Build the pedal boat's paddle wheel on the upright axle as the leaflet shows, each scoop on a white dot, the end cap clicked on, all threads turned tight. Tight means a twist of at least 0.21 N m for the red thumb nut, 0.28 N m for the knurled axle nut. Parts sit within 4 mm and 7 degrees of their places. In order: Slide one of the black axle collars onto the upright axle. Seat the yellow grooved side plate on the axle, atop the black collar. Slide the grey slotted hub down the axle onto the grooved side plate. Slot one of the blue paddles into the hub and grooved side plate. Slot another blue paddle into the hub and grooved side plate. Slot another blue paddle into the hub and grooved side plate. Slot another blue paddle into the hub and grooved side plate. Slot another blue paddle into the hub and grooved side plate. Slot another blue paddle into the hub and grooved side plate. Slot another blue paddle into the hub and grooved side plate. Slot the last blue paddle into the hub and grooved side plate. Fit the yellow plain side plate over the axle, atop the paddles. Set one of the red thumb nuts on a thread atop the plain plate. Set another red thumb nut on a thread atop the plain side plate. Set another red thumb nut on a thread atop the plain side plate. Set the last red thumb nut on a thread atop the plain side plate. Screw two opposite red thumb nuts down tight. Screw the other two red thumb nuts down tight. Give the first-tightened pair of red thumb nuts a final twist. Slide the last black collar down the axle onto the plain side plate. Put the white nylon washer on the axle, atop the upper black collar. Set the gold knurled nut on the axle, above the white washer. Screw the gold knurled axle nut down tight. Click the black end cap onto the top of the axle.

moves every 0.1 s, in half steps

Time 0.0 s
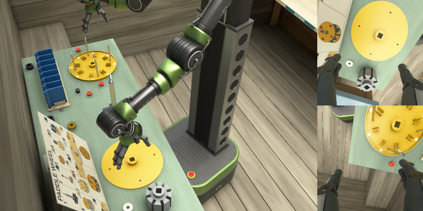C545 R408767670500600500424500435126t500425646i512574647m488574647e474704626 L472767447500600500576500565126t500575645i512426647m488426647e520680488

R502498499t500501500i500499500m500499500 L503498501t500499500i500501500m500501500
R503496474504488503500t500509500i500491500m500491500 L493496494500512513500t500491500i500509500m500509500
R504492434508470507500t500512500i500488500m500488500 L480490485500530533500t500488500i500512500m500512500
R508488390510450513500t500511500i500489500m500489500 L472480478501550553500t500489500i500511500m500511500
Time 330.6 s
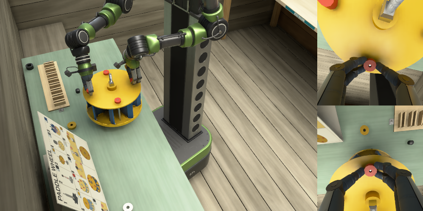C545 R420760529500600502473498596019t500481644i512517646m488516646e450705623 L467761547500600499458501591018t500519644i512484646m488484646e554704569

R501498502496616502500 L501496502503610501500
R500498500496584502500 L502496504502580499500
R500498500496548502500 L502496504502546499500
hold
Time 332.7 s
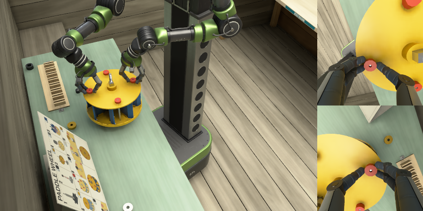C545 R420760529500600500401500510023t500479646i512519647m488518647e442699608 L467760547500600501400500502023t500522646i512481647m488482647e568699567

R500502504500592500500t500511495i500490496m500491496 L500500504498586501500t500491496i500507497m500507497
R502500504500620500500t500514494i500490496m500489496 L500498504499612503500t500485494i500511496m500511496
R501500502500636500500 L500498504501630502500t500485494i500510496m500512496
R501498502500646500500t500515494i500490496m500489496 L502498504503638501500t500484494m500512496
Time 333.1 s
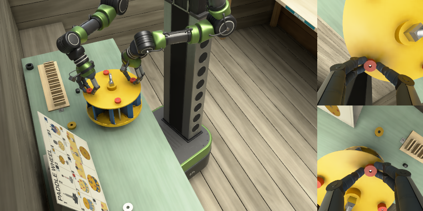C545 R420760529500600501423499564019t500480645i512517646m488517646e446703617 L467761547501600499416501554019t500520645i512485645m488483646e561702571

R501498502498650501500 L502498504503642501500t500487496i500507498m500510497
R501498502496644502500t500515494 L502496504503636501500t500489496i500506498m500508497
R501498502496624502500i500489496 L502496504503616501500
R501496502495590503500t500511496i500492497m500492497 L502496504502584499500t500493498i500504499m500506498
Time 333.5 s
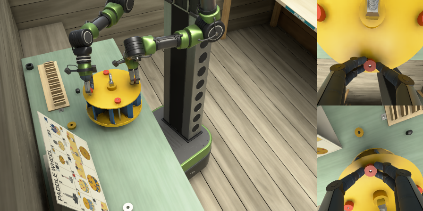C545 R420760529500600502494498600019t500481644i512517646m488516646e452706626 L467761547499600500478500597019t500520645i512485646m488483646e549705567

R503496501496532502500t500503499i500498499m500498499 L502496504502530499500t500498500i500502500m500502500
R503496501498474501500t500499500i500501500m500501500 L502496504500476500500t500501500i500499500m500499500
R504496503500420500500t500498500i500502500m500502500 L502496504500424500500t500502500i500498500m500498500
R502496504500384500500t500497500i500503500m500503500 L501496502500388500500t500503499i500497499m500497499
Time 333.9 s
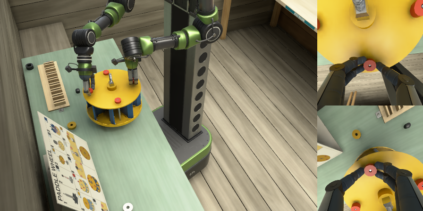C545 R420760529500600501494499600023t500479645i512519646m488518646e453706626 L467760547500600500478500598023t500521645i512483646m488480647e549705567

R501496502498362501500t500497500i500503500m500504500 L503496501502368499500t500504500i500496500m500497500
R502496499497352499500t500497500i500503500 L502498499500358500500t500502500m500497500
R502496499497354499500 L500498500500360500500i500497500m500497500
R502498499499358498500t500500501i500499501m500500501 L500500500498366501500t500500501i500500501m500501501
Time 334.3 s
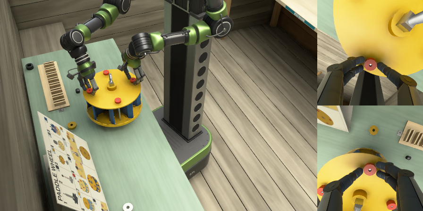C545 R420760530499600500424499565030t500475645i512522646m488521646e447703618 L467760547502600500417501556029t500524645i512479646m488477646e560702570

R500498500501376497500t500503501i500496501m500496501 L498498501499382503500t500497501i500504501m500504501
R501498502501398497500i500495500 L498498501498402505500m500505500
R501498502501448497500t500505500i500495500m500495500 L496498502498448505500t500501500i500504500m500506500
R501500502502504499500t500505500 L499500503500502504500t500497499i500502499m500502499
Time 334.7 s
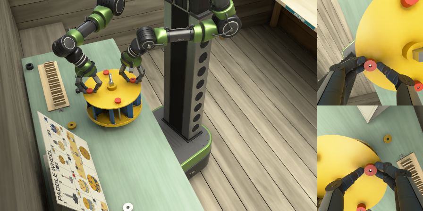C545 R420760529500600499401500513024t500477646i512519647m488518647e442700609 L467761547501600501400501504024t500523646i512482647m488481647e568699567

R501502502500560500500t500502499i500498499 L502500504499556503500t500489496i500507497m500508497
R501502502500598500500t500507497i500493497m500493497 L502500504499594503500t500483494i500512495m500512495
R501500502500624500500t500512495i500489496m500489496 L500498504499618503500t500482493i500512495m500512495
R501500502500638500500t500514495i500489496m500488496 L500498504501632502500i500511496m500511496
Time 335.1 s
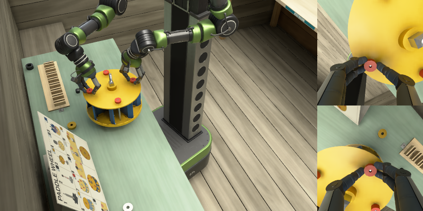C545 R420760529500600501414499551020t500480645i512517646m488516646e445702615 L467761547500600500409501541019t500521645i512485645m488484646e563701571

R501498502498646501500t500515494i500488496m500488496 L500496504501640502500
R501498502498648501500t500516494 L502496504503642501500
R500498500496640502500 L502496504503632501500
R500498500496618502500 L502496504502612499500
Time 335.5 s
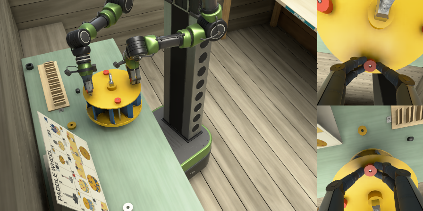C545 R420761529500600502480498598019t500480645i512517646m488516646e452706625 L467761547499600500465500594019t500521644i512485646m488484646e551705568

R500498500495588503500 L502496504502584499500
R500496500496552502500 L504496503502550499500
hold
L504498503
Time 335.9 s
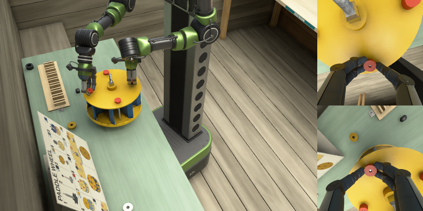C545 R420760529500600500519500598019t500480645i512517646m488516646e454706627 L467761547499600501502499600019t500520644i512485646m488483646e545706565

Rt500514495
R501498502
R501498502498498501500t500512496i500490497m500490497 L504496503499496498500t500487495i500510496m500511496
R501496502500480500500t500505499i500496499m500496499 L504496503499480498500t500494499i500504499m500505499
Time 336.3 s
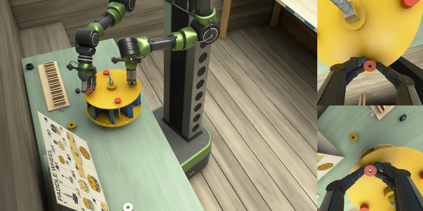C545 R420760529500600500519500598019t500480645i512517646m488516647e454706628 L467761547500600501502499600019t500520644i512484646m488483646e545706565

R501496502500454500500t500499500i500501500m500501500 L504496503500456500500t500501500i500499500m500499500
R501496502500418500500t500498500i500502500m500502500 L504496503500422500500t500502500i500498500m500498500
R502496504500386500500t500497500i500503500m500503500 L504496503500392500500t500503500i500497500m500497500
R503496501500364500500t500497500i500504500m500504500 L501496502500370500500t500504500i500496500m500497500
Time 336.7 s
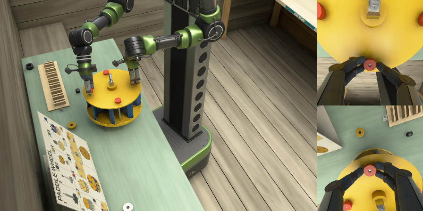C545 R420760530499600501473499596025t500477645i512520647m488518647e452706626 L467760547500600500459500591025t500523645i512481646m488480646e550705567

R503496501499352498500t500495500i500505500m500507500 L500496500500358500500t500502500
R502498499499352498500t500495500i500504500 L498498501500358500500t500500499
R502498499499358498500t500498500 L500498500499362503500t500499500i500496500m500497500
R503498501499370498500t500507501i500495500m500495500 L498498501499376503500t500497501i500504500m500505500
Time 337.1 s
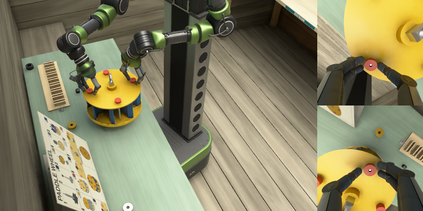C545 R420760529498600500411499545034t500473645i512524647m488524647e446703616 L467761547502600500407502536029t500524645i512478646m488478647e562701570

R503498501501390497500t500510500m500495500 L498498501498394505500m500505500
R504498503501430497500t500505500m500495500 L496498502498432505500t500501500
R503500501501486497500i500498500 L499498503500486504500t500498500i500500499m500500499
R501500502502544499500t500505498i500497499m500497499 L499500503499540503500t500493498i500502499m500503499
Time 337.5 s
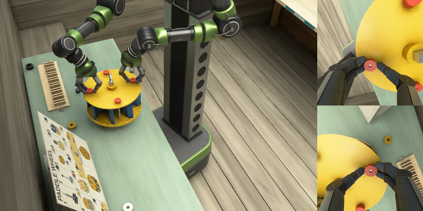C545 R420760529500600499401500513023t500479646i512519647m488519647e442700609 L467761547500600501400500504024t500523646i512482646m488482646e568699567

R499500503502588499500t500511496i500492497m500492497 L500500504499584503500t500486495i500508497m500509497
R500500504500616500500t500517493i500487495m500487495 L500498504499610503500t500482493i500512496m500512496
R499498503498636501500i500489496 L500498504501628502500
R502498504498646501500t500516494m500487496 L500498504501638502500
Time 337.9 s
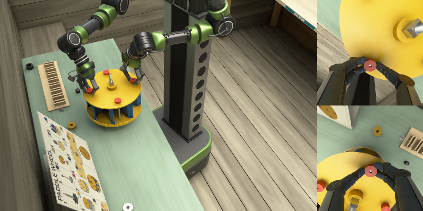C545 R420761529499600501422499562019t500481644i512516646m488518646e446703617 L467761547501600499415501552019t500520644i512484645m488485645e562701571

R502498504497650499500 L500496504501642502500
R502498504496644500500 L502496504501638502500
R502496504496626500500 L502496504503618501500i500511496
R503496501496596502500t500512496i500493498m500491497 L502496504502590499500t500489496i500508497m500508497
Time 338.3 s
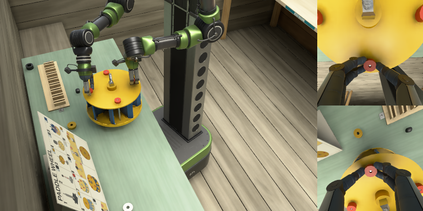C545 R420761529500600501499499600019t500481644i512516646m488518646e452706626 L467761547499600500483500599019t500520644i512484645m488484645e550705567

R503496501496538502500t500504499i500498499m500497499 L502496504502536499500t500496499i500503499m500503499
R504496503498480501500t500499500i500501500m500501500 L502494504502480499500t500501500i500499500m500499500
R504496503500424500500t500498500i500502500m500502500 L501494502502426499500t500502500i500498500m500498500
R504496503500386500500t500497500i500503500m500503500 L501494502500390500500t500503500i500497500m500498500
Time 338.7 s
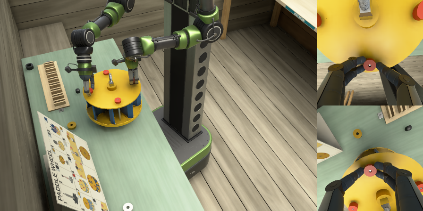C545 R420760529500600501487499599024t500478645i512519646m488519646e453706626 L467760547500600500472500596024t500522645i512481646m488482646e549705567

R503496501500364500500t500497500i500504500m500504500 L501498502499370498500t500503500i500497500m500498500
R503496501497352499500 L500498500500360500500
R502496499497354499500i500503500m500503500 L500500500500362500500t500501500i500497500m500496500
R500498500499358498500i500500501m500499500 L500500500499366503500t500501501i500499501m500499501
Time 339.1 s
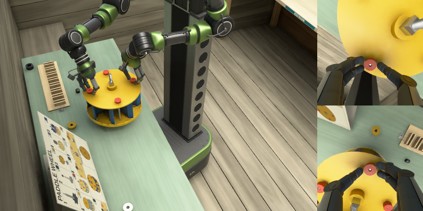C545 R420760530499600500419499559030t500475645i512522646m488523646e447703618 L467760547502600500413501549029t500524645i512478646m488479646e560702571

R500498500499374498500t500504500i500496500m500496500 L500500500499380503500t500497501i500503501m500504501
R501498502501394497500i500496500 L499498503499400503500m500504500
R503498501501442497500i500495500m500495500 L499498503500444504500t500495500i500505500m500505500
R501500502502498499500t500504500m500496500 L499500503499498503500t500497500i500504500
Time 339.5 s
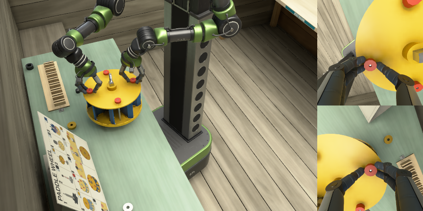C545 R420760529500600499401500510023t500479645i512519646m488519647e442700609 L467761547501600501400501502023t500522646i512481647m488482647e567700567

R501500502502554499500t500501500i500499500m500499500 L501500502499550503500t500495498i500503499m500503499
R502500504500596500500t500506498i500496498m500495498 L499500503498590501500t500490496i500507497m500508497
R501500502500622500500t500512495i500491496m500490496 L500498504499616503500t500486494i500509496m500510496
R501500502498638501500t500516494i500489496m500487495 L500498504499632503500
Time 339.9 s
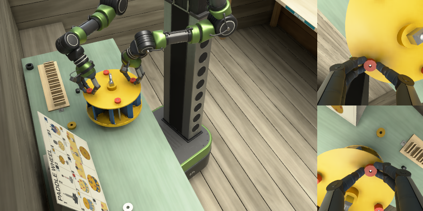C545 R420761529500600501418499558018t500481644i512516646m488517646e445702614 L467761547501600500412501548018t500520645i512484646m488485646e563701570

R501498502498646501500 L500496504502640504500t500486495i500509497m500510497
R501498502498648501500i500489496m500488496 L502496504501640502500t500485494i500510496m500511496
R501498502496642502500 L501496502503634501500
R501496502496622502500 L501496502502614499500
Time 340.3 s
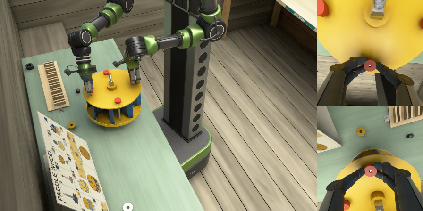C545 R420761529500600502487498599018t500481644i512516645m488517646e451705624 L467761547500600499471500596018t500519644i512484646m488485646e552705568

R501496502496592502500 L502496504502588499500
R503496501496556502500 L502496504502552499500
hold
hold
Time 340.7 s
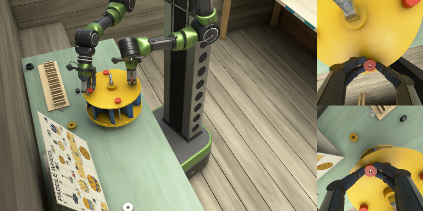C545 R420761529500600500519500598018t500481644i512516646m488517646e454706627 L467761547500600500501500600018t500519644i512484646m488484646e546706565

hold
hold
R501496502500476500500t500513495i500491497m500490497 L501496502500478500500t500487496i500509497
R502496504500448500500t500506498i500496499m500495499 L501494502500450500500t500494498i500504498m500505498
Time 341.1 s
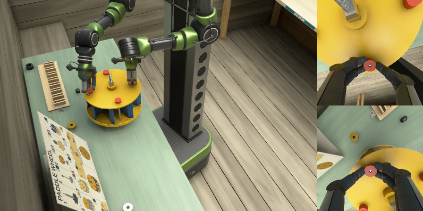C545 R420761529500600500513500599018t500481644i512516646m488517646e454706627 L467761547500600500496500600018t500519645i512484646m488484646e546706565

R502496504500410500500t500499500i500501500m500501500 L501494502500414500500t500501500i500499500m500499500
R502496504500382500500t500498500i500502500m500502500 L501494502500388500500t500501500i500498500m500498500
R503496501500362500500t500498500i500503500m500503500 L501494502500370500500t500502500i500497500m500497500
R503496501499352498500t500497500i500504500m500504500 L501496502500360500500t500503500i500496500m500497500
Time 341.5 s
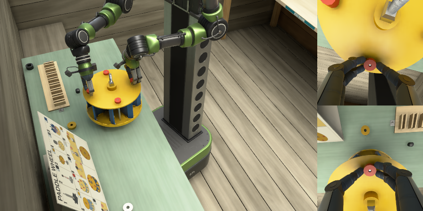C545 R420760530499600501450499587024t500477645i512519646m488519646e450705623 L467760547501600500438501579024t500522645i512481646m488481646e554704569

R503496501499354498500m500504500 L501498502499362503500t500505500i500494500m500494500
R500498500499358498500i500501501m500500501 L500500500499366503500t500503500i500498500m500498500
R500498500499374498500t500503501i500497501m500496501 L500500500499382503500t500497500i500503500m500504500
R500498500501394497500 L498498501499400503500t500496500i500504500m500504500
